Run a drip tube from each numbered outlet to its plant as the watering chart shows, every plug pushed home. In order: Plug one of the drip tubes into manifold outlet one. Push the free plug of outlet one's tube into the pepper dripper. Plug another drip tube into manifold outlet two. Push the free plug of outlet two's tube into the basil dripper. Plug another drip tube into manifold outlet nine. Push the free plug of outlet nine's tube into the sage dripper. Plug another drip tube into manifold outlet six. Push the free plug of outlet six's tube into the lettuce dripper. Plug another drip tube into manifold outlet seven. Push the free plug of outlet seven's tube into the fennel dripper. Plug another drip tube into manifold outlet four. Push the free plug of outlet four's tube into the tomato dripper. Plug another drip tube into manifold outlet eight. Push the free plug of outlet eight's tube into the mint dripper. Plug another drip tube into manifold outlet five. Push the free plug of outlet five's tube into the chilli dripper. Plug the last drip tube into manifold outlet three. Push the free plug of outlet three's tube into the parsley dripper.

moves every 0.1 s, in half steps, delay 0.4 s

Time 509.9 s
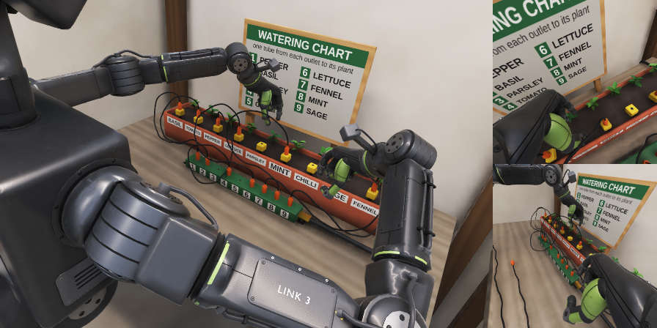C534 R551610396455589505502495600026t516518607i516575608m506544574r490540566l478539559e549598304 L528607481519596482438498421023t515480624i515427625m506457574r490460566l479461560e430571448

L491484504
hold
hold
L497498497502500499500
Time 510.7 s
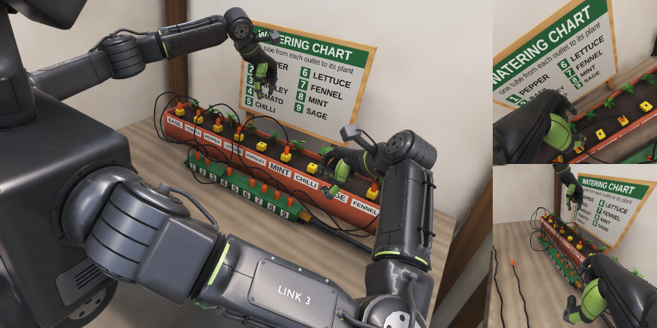C534 R551610396455589505502495600026t516518607i516575608m506544574r490540566l478539559e550598304 L522593485510599489438497421023t515479624i515427625m506457574r490460566l479461560e431563447

B452501500
B458501500
R503504507500500500500 B471501500
B488501500
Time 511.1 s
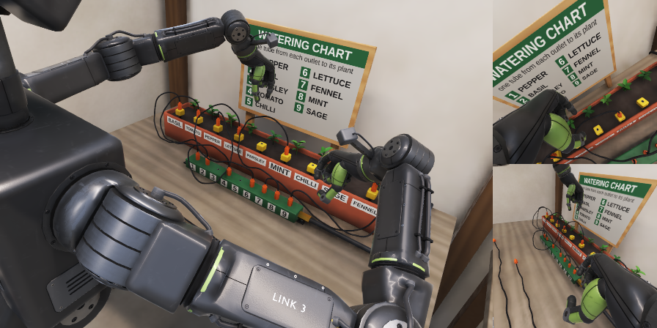C534 R545611389455589505502496600026t516518607i516575608m506544574r490540566l478539559e542597293 L517594478509599489438497421023t515479624i515427625m506457574r490460566l479461560e423563437

hold
hold
hold
hold
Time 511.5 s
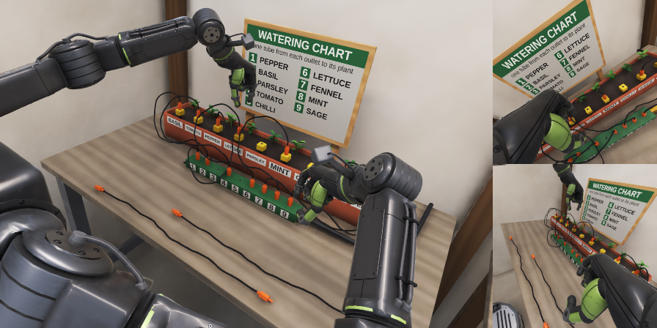C534 R534610373456590506502494600026t516518607i516575608m506544574r490540566l478539559e534598283 L505591463510599490438498421023t515480624i515427625m506457574r490460566l479461560e416563426

hold
hold
hold
hold
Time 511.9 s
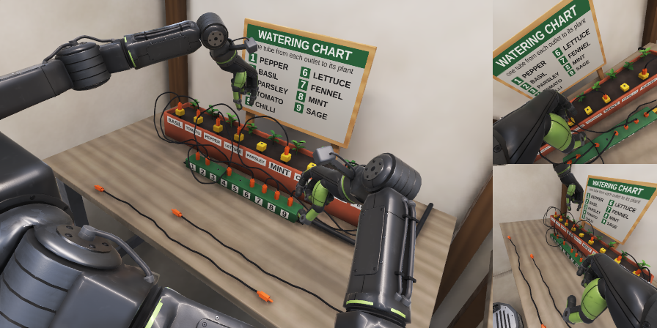C534 R536611377455589505502495600026t516518607i516575608m506544574r490540566l478539559e534598284 L507594466509599489438497421023t515479624i515427625m506457574r490460566l479461560e416563427

R499498503
R495498498 L495498498
R488508492498508494500 L486498492502506493500
R483520485495516491500 L477502490503514486500
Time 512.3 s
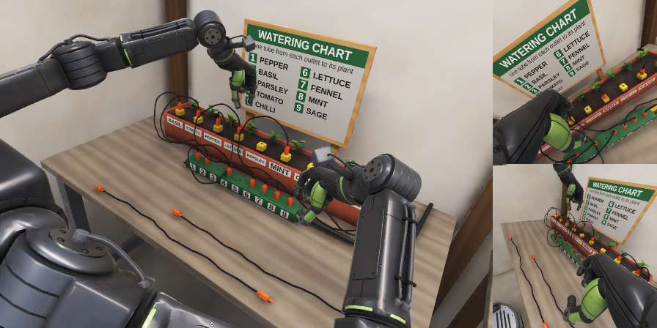C534 R535610375455589506502495600026t516518607i516575608m506544574r490540566l478539559e534598284 L506593465510599489438497421023t515479624i515427625m506457574r490460566l479461560e416563426

R478530481493524488500 L467506487505520481500
R475538480491530482500 L464508484508524476500
R472544479488532481500 L465510481507526474500
R472544477489532483500 L464510480505528474500
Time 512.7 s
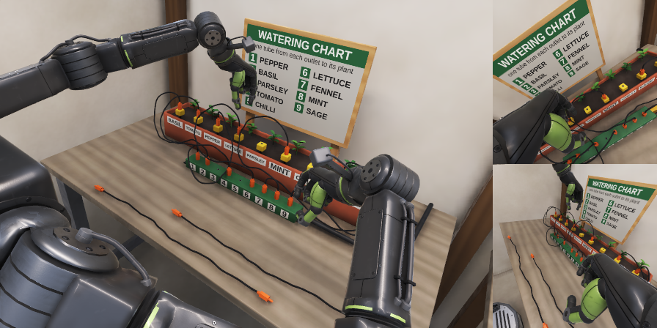C534 R534612374458590506506496600026t516518607i516575608m506544574r490540566l478539559e533597279 L506593464513599490436500423023t515479624i515427625m506457574r490460566l479461560e410566431

R472544477491532482500 L465510481507528474500
R472546477491532482500 L463510482507528474500
R472546477489532483500 L463512482507528474500
R472544477489532483500 L464512484505526474500
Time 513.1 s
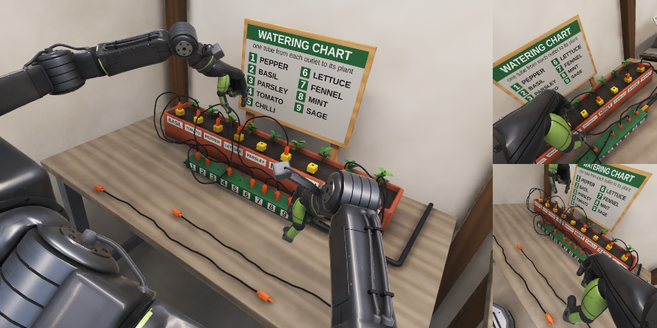C534 R530622370471596507528502596026t516518607i516575608m506544574r490540566l478539559e531592268 L499595461528596492424517437023t515479624i515427625m506457574r490460566l479461560e392575439

R472544479491532482500 L464512484505526474500
R475546480491532482500 L465512481507528474500
R478552483492526484500 L465512481507528474500
R484560487493520488500 L466510483507528474500
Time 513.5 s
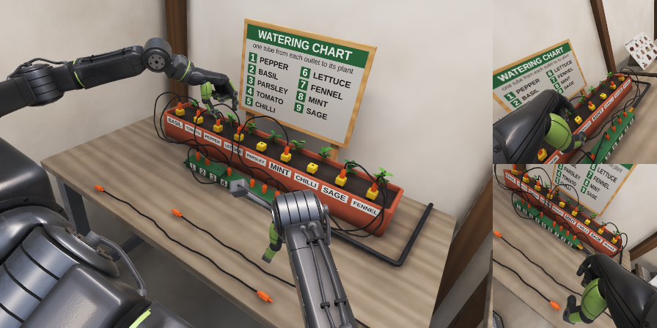C534 R525632365486599505551503586026t516518607i516575608m506544574r490540566l478539559e530592266 L492597457545589490418536455023t515479624i515427625m506457574r490460566l479461560e377586440

R491566493495512493500 L466512485507528474500
R497566497 L466512483507528474500
R497550499 L468512484508526476500
R499530498 L471510486507524478500
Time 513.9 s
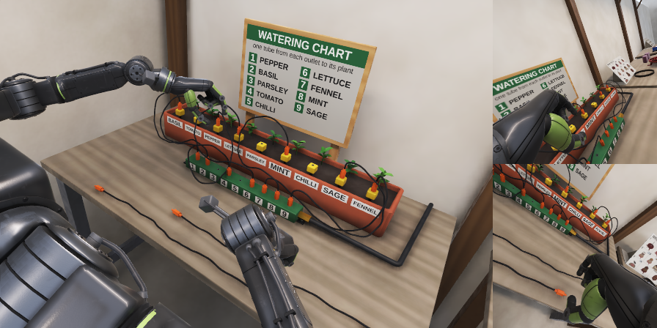C534 R520643361498600500568501573026t516518607i516575608m506544574r490540566l478539559e528602269 L485600453558580484420554474023t515479624i515427625m506457574r490460566l479461560e366596438

R499514498 L478506487504518483500
L486504491504512488500
L492502495502508493500
hold
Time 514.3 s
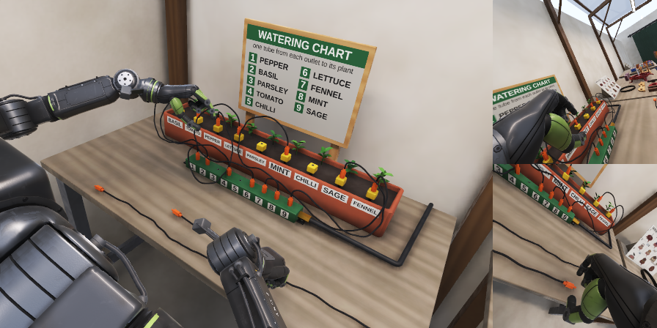C534 R520656360500600499571501571026t516518607i516575608m506544574r490540566l478539559e526607269 L479602449568569476428569493023t515479624i515427625m506457574r490460566l479461560e363608433

L499496498500500500500
hold
hold
hold
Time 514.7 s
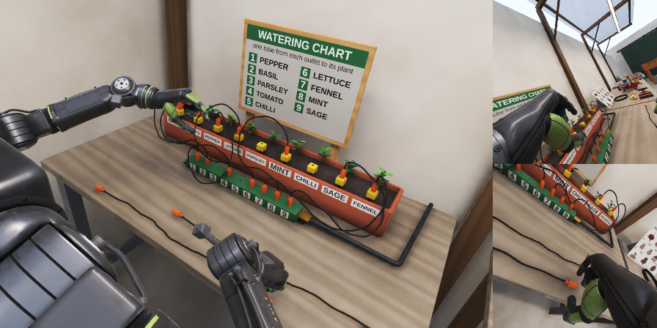C534 R520657360500600499570501571026t516518607i516575608m506544574r490540566l478539559e526607269 L476603448571564471433574500023t515479624i515427625m506457574r490460566l479461560e363612431

R508508499500496500500t501505500i501495500
R520518501500492500500
R524528501500490500500i501495500
R526532501500486500500i500495500
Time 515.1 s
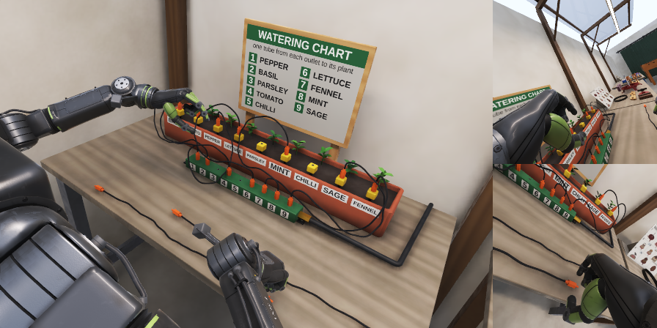C534 R520657360500600499570501571026t516518607i516575608m506544574r490540566l478539559e526607269 L476603448571564472433574500023t515479624i515427625m506457574r490460566l479461560e363612431

R517530500500484500500i500495500
R508526499500486500500t499496500i500495500
R502520499502488499500i501495500
R500514500502492499500i500495500
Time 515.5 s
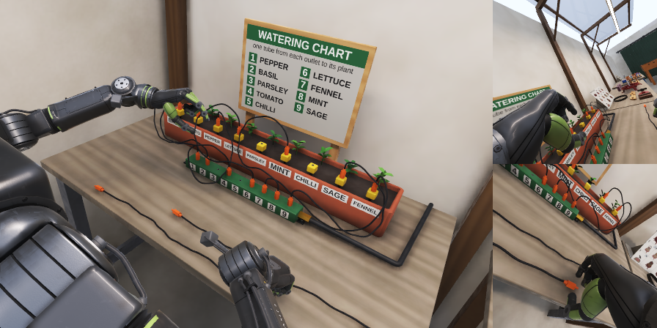C534 R525663360500600498564501576018t517523607i517569608m506544574r490540566l478539559e526605267 L476603448571564472433574500023t515479624i515427625m506457574r490460566l479461560e363612431

R499506498i501495500
Ri501495500
R497500499i501495500
Ri500495500
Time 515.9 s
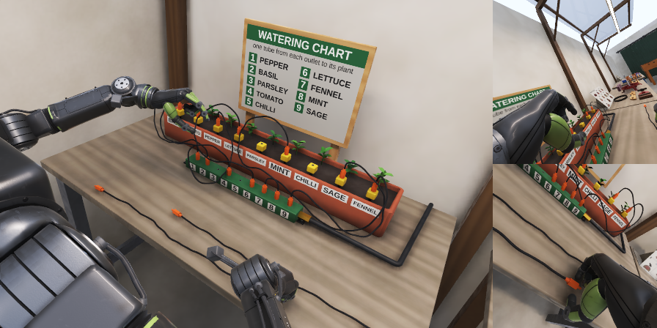C534 R526668360500600499557501582019t516520607i518563608m506544574r490540566l478539559e525605266 L476603448571564472433574500023t515480624i515427625m506457574r490460566l479461560e363612431

Ri500495500
Ri500496501
Ri500496500
Ri500496500
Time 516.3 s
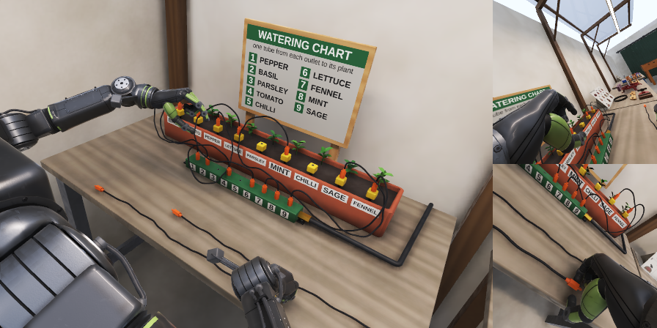C534 R526668360500600499557501582016t516519607i519558608m506544574r490540566l478539559e525605266 L476603448571564472433574500023t515479624i515427625m506457574r490460566l479461560e363612431

Rt501504499i501498498m500500499
Rt501507498i501496497m500500497r500500497l501500498
Rt501510498i501494497
Rm500500497r500500497l501500497
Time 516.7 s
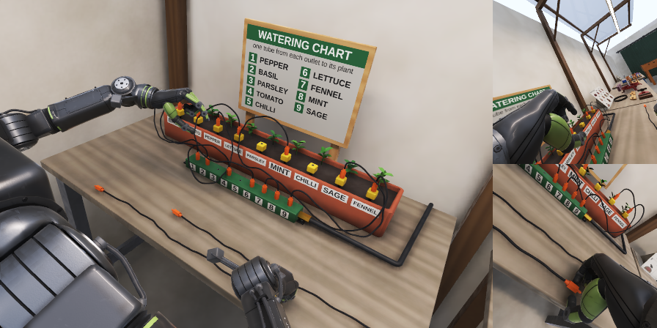C534 R526668361500600499557501582014t516519607i519553608m506544574r490540566l478539559e525605266 L476603448571564472433574500023t515479624i515427625m506457574r490460566l479461560e363612431

R500498500499498498500t500506499i501494498m500500497r500500497
R500498500i501493496m500500497r500500497l501500498
R500500500500500500500i501492496m500500497r500500497l500500498
Rm500500497r500500497l500500498
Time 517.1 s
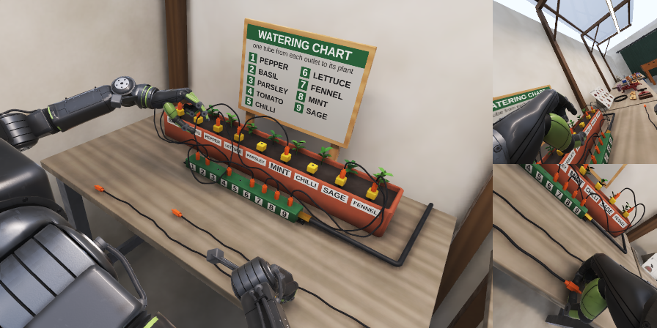C534 R526669360500600499557501582006t517527606i519552606m506544571r490540563l479539557e525605266 L476603448571564472433574500023t515479624i515427625m506457574r490460566l479461560e363612431

hold
Rm500500497r500501497l500501498
hold
Rt502503498m500500497l500501498
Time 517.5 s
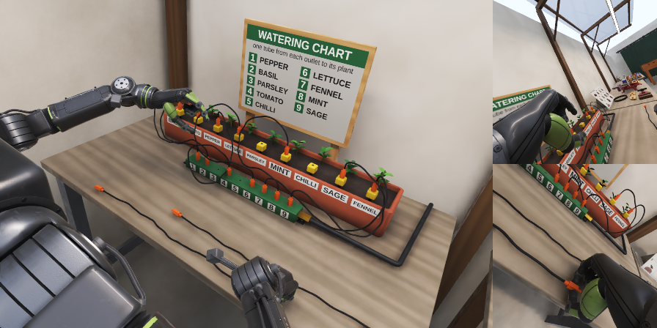C534 R526668360500600499557501582004t516528607i524551607m506544567r490540560l479540555e525605266 L476603448571564472433574500023t515479624i515427625m506457574r490460566l479461560e363612431

hold
Rt503503498m500501498r500501499l500501499
hold
hold
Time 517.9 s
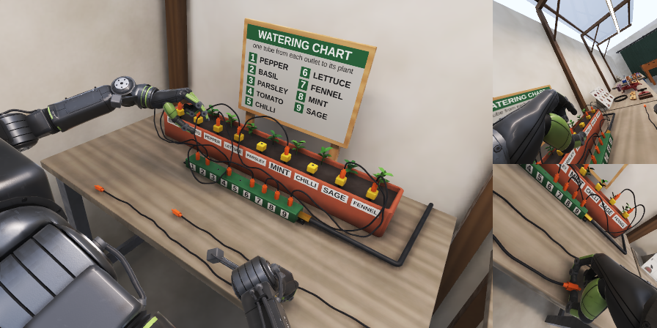C534 R526668360500600499557501582004t516528607i525551607m506544564r490540557l478541552e525605266 L476603448571564472433574500023t515479624i515427625m506457574r490460566l479461560e363612431

Ri496492495r499502499
hold
Rt503503498l500500499
hold
Ri500492496
R499500498
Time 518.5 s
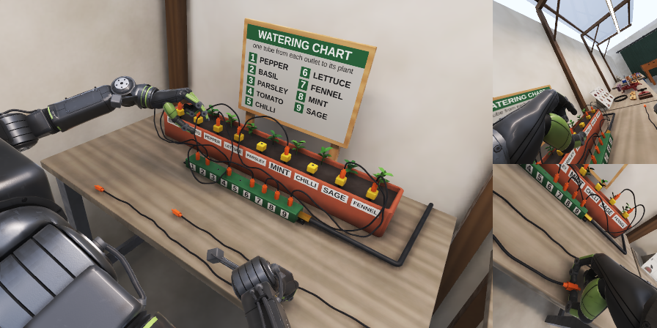C534 R526668360500600499557501582005t517528607i523552607m506545562r490542556l478542551e525605266 L476603448571564472433574500023t515479624i515427625m506457574r490460566l479461560e363612431

R497494499
R498486501
R494468507501496504500
R489446517501490508500 L497498499
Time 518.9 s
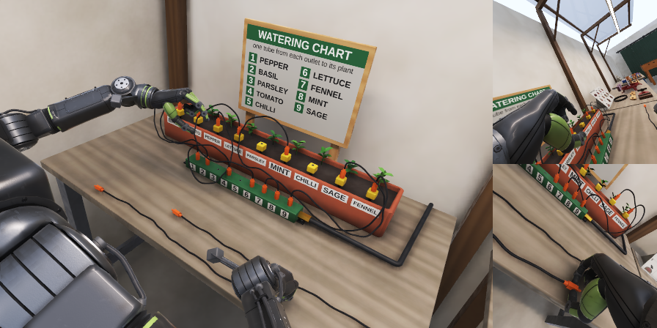C534 R526668361500600499557501582005t518528607i521552607m506545562r490543556l478542551e525605266 L476603448571564472433574500023t515479624i515427625m506457574r490460566l479461560e363612431

R482428531501484514500i500491494
R476416544504480520500
R470418555505476524500
R465426563505474524500
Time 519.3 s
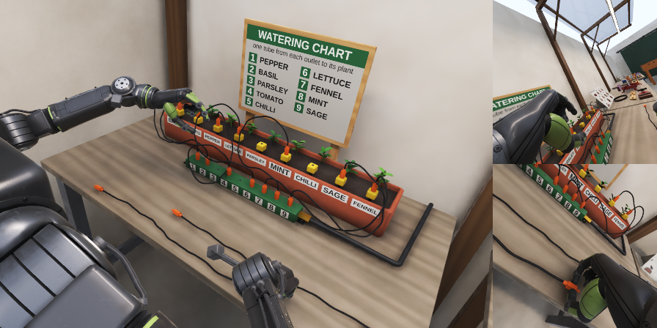C534 R525664362498600499555502584005t519529607i521552608m506545562r490543556l478542551e527602267 L476603448571564472433574500023t515479624i515427625m506457574r490460566l479461560e363612431

R460438574505476524500
R457448581505476524500
R452454585505476524500
R452456585505476524500
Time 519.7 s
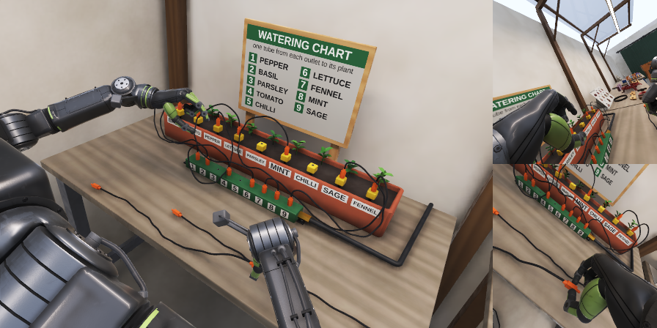C534 R520647372483599500540507591005t520529607i520552608m506545562r490543556l478542551e530603276 L476603448571564472433574500023t515479624i515427625m506457574r490460566l479461560e363612431

R452456585505476524500
R450456586505476524500
R450458586505476524500 L498498494
R452458585505476524500 L500500489
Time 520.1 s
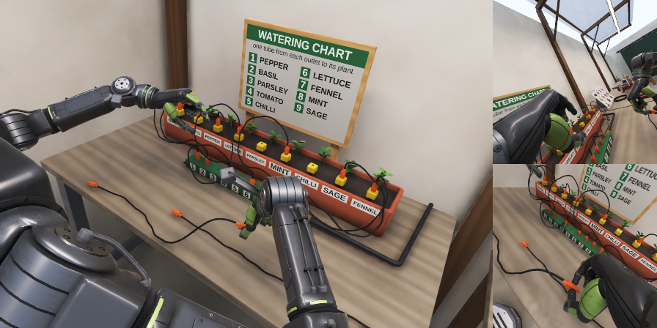C534 R510636390465594499521509597005t520529607i520552608m506545562r490543556l478542551e531609297 L476603448571564472433574500023t515479624i515427625m506457574r490460566l479461560e363612431

R452458585505476524500t498503498i501492494 L503502475e494498500
R453458583505476524500 L506502461
R459464572505480519500 L509504451
R468470555504486516500 L509508447
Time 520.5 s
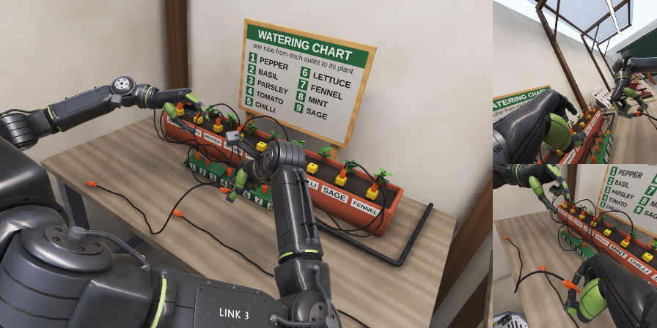C534 R498627410449586493501508600005t520529607i520552608m506545562r490543556l478542551e527610321 L476603447571564472433574500023t515479624i515427625m506457574r490460566l479461560e363612431

R482482531504492509500 L509506456
R492490512 L508504471
R498496501501500502500 L505502485
R499498498500500500500 L502498493
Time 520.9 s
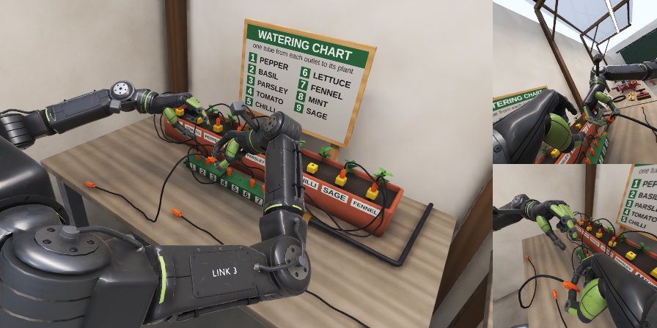C534 R489619427438577486483504598005t518529607i521552608m506545562r490543556l478542551e519606341 L478605439571564472433574500023t515479624i515427625m506457574r490460566l479461560e361612431

hold
R499498498
hold
hold
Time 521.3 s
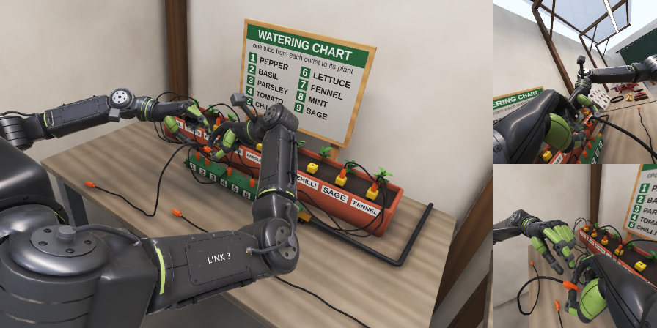C534 R487617430435575485480502598005t518529607i521552608m506545562r490543556l478542551e517605343 L479606434571564472433574500023t515479624i515427625m506457574r490460566l479461560e360613430

hold
L500498496
R502498495t500502498i500491493 L502498495
hold
L501498497
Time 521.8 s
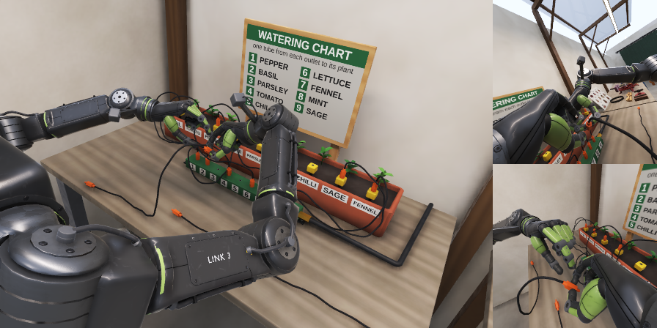C534 R487617430436575485480502598005t518529607i521552608m506545562r490543556l478542551e517605343 L479606434571564472433574500023t515479624i515427625m506457574r490460566l479461560e360613430

hold
hold
hold
L505506490495496498500t500496500i500505500
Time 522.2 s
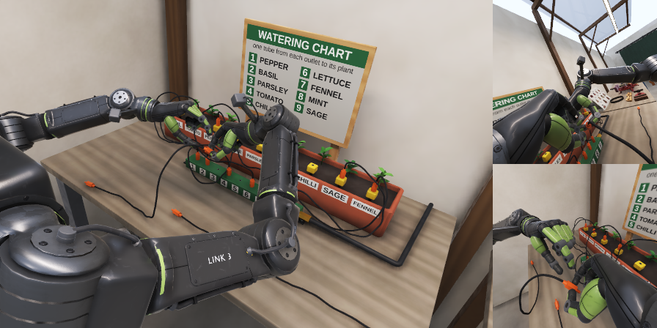C534 R487617430436575485480502598005t519528607i519551608m506545562r490543556l478542551e518605343 L480606434571564472433574500023t515479624i515427625m506457574r490460566l479461560e361613430

L510516481490494495500
Rt498503498 L513522478486490491500
L514522482483488489500t500497500i500505500
L512518487484490491500t500497500
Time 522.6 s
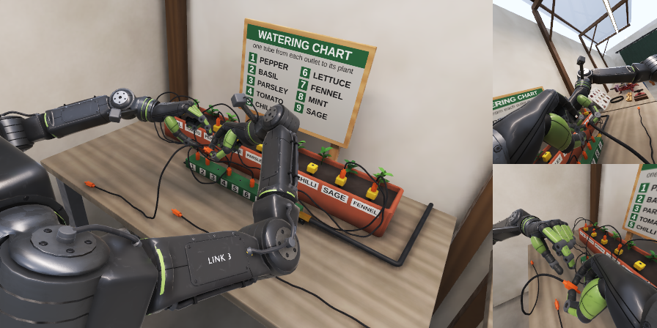C534 R487617430436575485480502598005t519528607i519551608m506545562r490543556l478542551e518605343 L480606434572563472434575498022t515479624i515427625m506457574r490460566l479461560e361614430

L510510492486492492500
L506504498t499497500
L501500497499498498500t500497500i500505499
Li499501500
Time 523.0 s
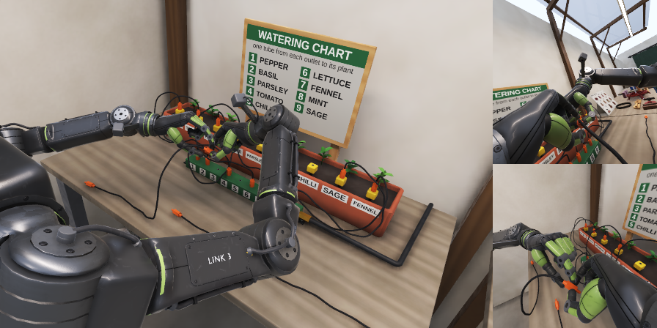C534 R487617430436575485480502598005t519528607i519551608m506545562r490543556l478542551e518605343 L483611430578555470439578484014t516475624i516433626m506457574r490460566l479461560e361621425

Rt497502498 Lt500495499i500507498l500500499
L499498498t499500500i500498500l500499500
Lt500501500
Lt500502501
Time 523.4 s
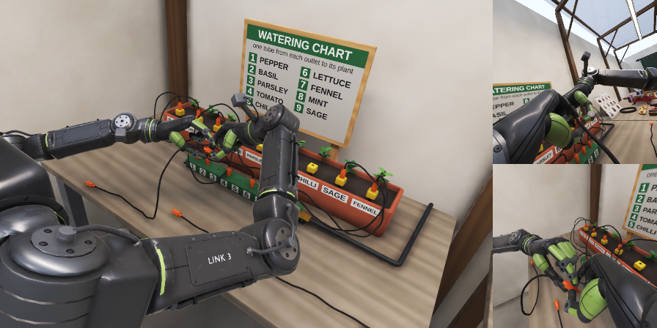C534 R487617430436575485480502598005t519528607i519551608m506545562r490543556l478542551e518605343 L484612430580552470441579480009t515471624i515437625m506457574r490460566l479461560e361623424

hold
Lt500496500i500503500l500501500
Lt500494500
hold
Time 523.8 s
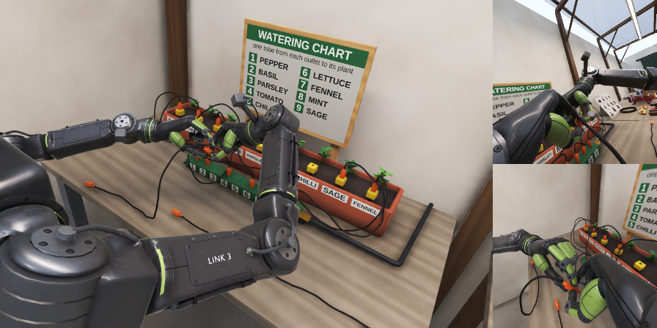C534 R487617430436575485480502598005t518528607i519551608m506545562r490543556l478542551e518605343 L484612430580552470441579481010t515471624i516436625m506457574r490460566l479460560e361623424

Lt500496500i500503500
Lt500496500i500503501
L501496497t500501500
Lt500499500i500501500
Lt501491497i501507497m500500499r500500499l501499499
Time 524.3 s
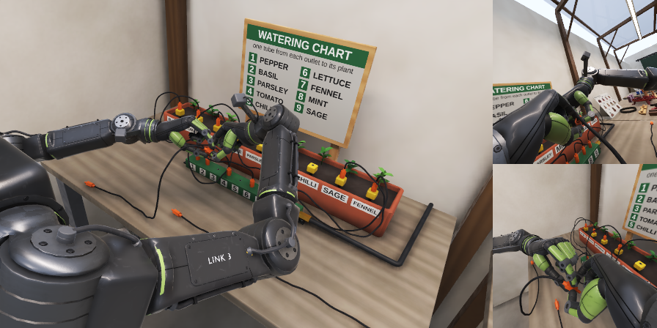C534 R487617430436575485480502598005t518528607i519551608m506545562r490543556l478542551e518605343 L484612430580552470441579481003t515466624i516439625m506457574r490460566l478461560e361623424

Lt502482494i502513494m500500497r500500497l501500497
Lt502479492i503517493
Lm500500497r500500497l501500497
Li503517493m500500497r500500497l501500497
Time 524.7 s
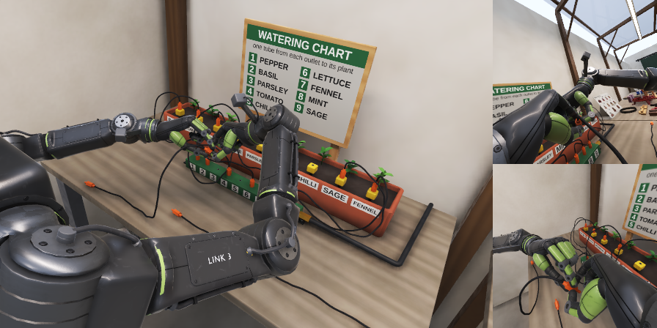C534 R487617430436575485480502598005t518528607i519551608m506545562r490543556l478542551e518605343 L484612430580552470441579481001t515465624i516441625m506456574r490460565l479461559e361622424

Lm500500497
Lm500500497r500500497l500500498
Lm500500497r500499497l500500498
hold
Lm500500497r500499498l500499498
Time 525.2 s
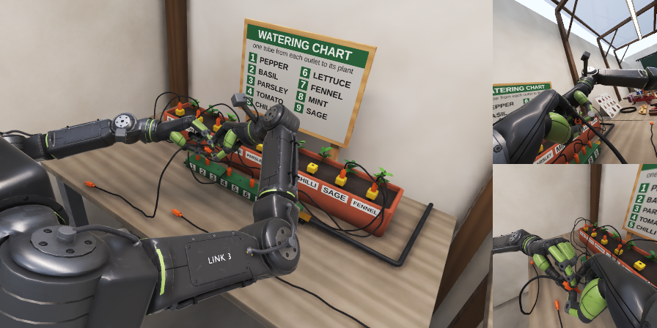C534 R487617430436575485480502598005t518528607i519551608m506545562r490543556l478542551e518605343 L484612430580552470441579481000t515464624i516442625m506456570r490460561l479461555e362622424

Rt498502500i502493495
Rt499501500i500497499 Lm500500497r500499498
R499498498t500499500i500501500
Rt500496500i500503500 Lm500499498l500499499
Rt499494500i499505500 Lt503481493r499499499
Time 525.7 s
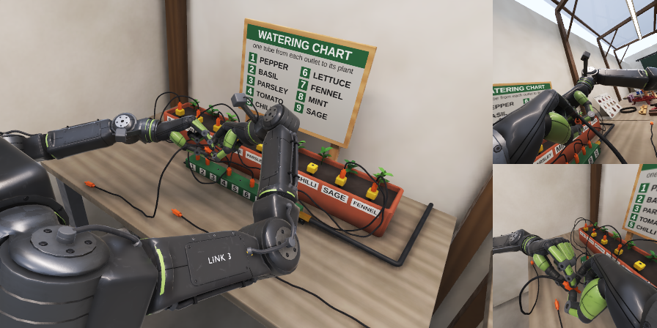C534 R487617430436575485480502598005t518528607i519551608m506545562r490543556l478542551e518605343 L484612430580552470441579481000t515464624i516442625m506456566r490459558l479460553e362622424

Rt497486504i497526499m500499505r500498504l501499504
Rt498488503i497522499m500499506r500499504l500499503
Rt499495499i498516499m500501507r500498507l501498506
Rt501503497m500500506l500499503
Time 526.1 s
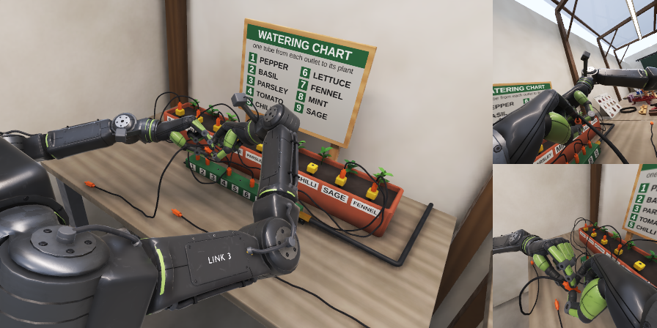C534 R487617430436575485480503598008t518526607i519553608m506545562r490543556l478542551e518605343 L484612430580552470441579481000t515464624i516442625m506456563r490459557l478459551e362622424

Rm500500505r500500504
Rm500499504r500500502l500500502
Rr500500502
Rr500500502
